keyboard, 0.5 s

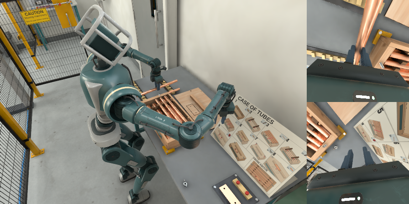R 286 758 680, -1 100 -1, 100 1 -4, 30. L -38 855 1138, 1 100 -1, 47 -1 -88, 18. Base. Camera 941, -5 66 75, 100 8 0

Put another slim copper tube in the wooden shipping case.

L> d6 r42 s64 q19 x10
